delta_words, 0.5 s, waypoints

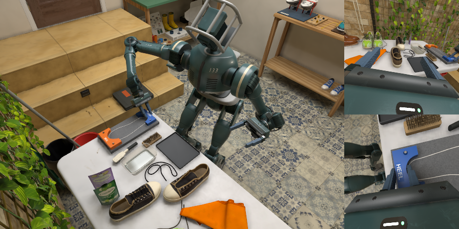R -154 976 992, 40 79 -46, -75 -1 -67, 30. L 302 821 687, -91 7 -41, -40 10 91, 110. Base. Camera 1759, -1 70 71, 100 1 0

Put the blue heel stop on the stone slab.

R right 0 tipaway 0 open 12 L up 1 B500500500
